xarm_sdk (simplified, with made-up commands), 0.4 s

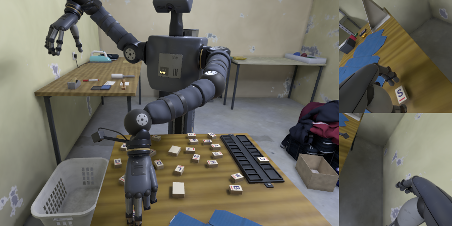R 478 -274 367, 0 0 -100, 100 0 0, 96, tips 15 -12 123, 21 106 124, 4 106 125, -13 107 122, -28 104 102. L 767 176 32, 0 0 -100, -86 -51 0, 49, tips 15 -14 124, 23 -79 125, 6 -78 126, -10 -40 66, -22 -39 60. Base. Camera 1116 400 465, -86 -34 -38, -38 93 3
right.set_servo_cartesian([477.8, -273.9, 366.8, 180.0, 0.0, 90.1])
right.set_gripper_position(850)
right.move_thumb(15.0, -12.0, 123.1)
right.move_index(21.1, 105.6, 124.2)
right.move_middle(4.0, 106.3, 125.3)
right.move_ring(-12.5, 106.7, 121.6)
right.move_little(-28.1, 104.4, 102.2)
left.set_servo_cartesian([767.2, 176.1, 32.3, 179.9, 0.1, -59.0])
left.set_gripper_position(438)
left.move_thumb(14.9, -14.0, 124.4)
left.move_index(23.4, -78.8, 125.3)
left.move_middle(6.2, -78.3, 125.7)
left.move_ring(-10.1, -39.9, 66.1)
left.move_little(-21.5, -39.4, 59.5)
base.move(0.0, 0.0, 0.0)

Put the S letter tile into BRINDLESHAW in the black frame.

right.set_servo_cartesian([478.1, -274.0, 366.7, 180.0, 0.0, 90.0])
left.set_servo_cartesian([767.3, 176.2, 18.1, 179.9, 0.1, -59.0])
left.set_gripper_position(305)
left.move_thumb(15.0, -21.0, 124.4)
left.move_index(23.4, -70.6, 125.3)
left.move_middle(6.2, -68.5, 125.7)
left.move_little(-20.9, -39.5, 59.0)
base.move(-0.2, 0.0, 0.0)
